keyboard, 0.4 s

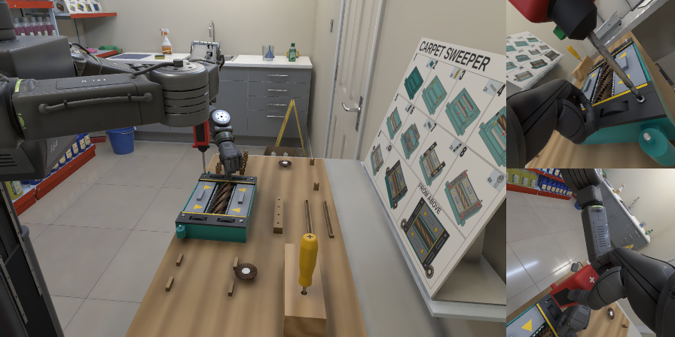R -145 286 933, 2 100 1, -22 -1 98, 33, tips 26 14 104, 18 62 106, 4 58 104, -9 36 47, -18 35 43. L -71 489 921, 11 94 -32, -32 34 89, 0, tips 14 -35 89, 16 -44 92, 6 -36 59, -9 -34 52, -18 -33 47. Base. Camera 548, 1 44 90, 100 -1 0

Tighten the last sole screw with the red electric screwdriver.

R> r1 w1 q5 x15 thumb -5 0 0
